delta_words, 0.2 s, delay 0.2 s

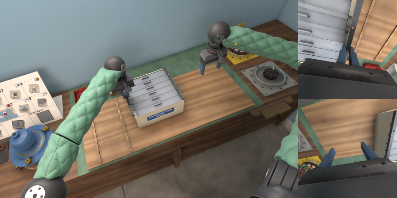R 229 668 635, 1 100 1, -94 1 -34, 80. L -201 715 544, 0 100 0, -94 0 -34, 11. Base. Camera 879, -9 81 58, 99 11 0

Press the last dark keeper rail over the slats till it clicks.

L right 9 down 2 away 3 close 11 B500500500
